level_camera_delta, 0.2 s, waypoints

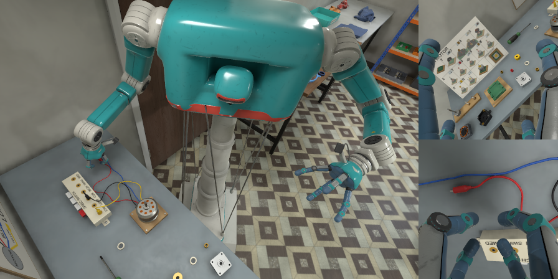R -418 801 540, -22 97 11, -19 7 -98, 34, tips 0 -24 123, 24 0 123, 0 24 123, -24 0 123. L 339 519 273, -80 37 -48, -56 -15 82, 126, tips 0 73 123, 73 0 123, 0 -73 123, -73 0 123. Base. Camera 896, 6 76 65, 100 -8 0

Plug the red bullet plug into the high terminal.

R499507516515491506501t500500500i501500500m500501500r500500500 L500501500 B500500500
